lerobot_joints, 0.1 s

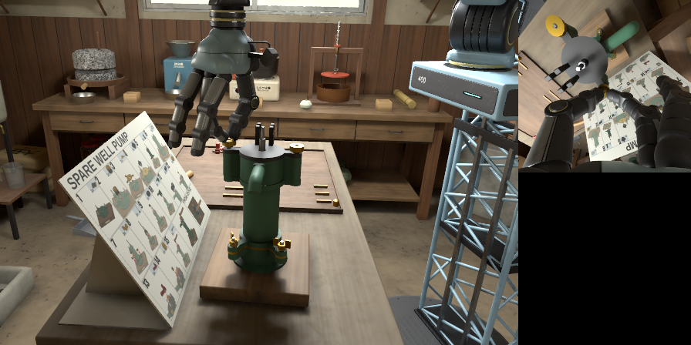R joints -34 41 -22 91 18 52 -28, 748 244 1172, 0 0 -100, 82 57 0, 3, tips 0 -13 174, 30 96 176, 0 13 176, -30 96 175. Torso joints 707. Base. Camera 858 985 1392, -21 -90 -37, -98 21 2
{"j1.pos": -34.3, "j2.pos": 40.6, "j3.pos": -21.7, "j4.pos": 90.7, "j5.pos": 18.0, "j6.pos": 52.0, "j7.pos": -28.4, "grip.pos": 2, "thumb_x.pos": 0.0, "thumb_y.pos": -13.3, "thumb_z.pos": 173.8, "index_x.pos": 30.3, "index_y.pos": 95.8, "index_z.pos": 175.7, "middle_x.pos": 0.0, "middle_y.pos": 13.3, "middle_z.pos": 176.2, "ring_x.pos": -30.3, "ring_y.pos": 96.1, "ring_z.pos": 175.4, "t1.pos": 706.8, "forward.pos": 0.0, "left.pos": 0.0, "turn_left.pos": 0.0}

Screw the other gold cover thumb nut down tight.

{"j1.pos": -38.7, "j2.pos": 42.4, "j3.pos": -28.3, "j4.pos": 90.8, "j5.pos": 23.2, "j6.pos": 52.9, "j7.pos": -8.6, "grip.pos": 0, "thumb_x.pos": 0.0, "thumb_y.pos": -8.2, "thumb_z.pos": 171.8, "index_x.pos": 30.3, "index_y.pos": 94.7, "index_z.pos": 176.1, "middle_x.pos": 0.0, "middle_y.pos": 2.3, "middle_z.pos": 172.3, "ring_x.pos": -30.3, "ring_y.pos": 94.9, "ring_z.pos": 175.9, "t1.pos": 707.1, "forward.pos": -0.1, "left.pos": 0.0, "turn_left.pos": 0.0}
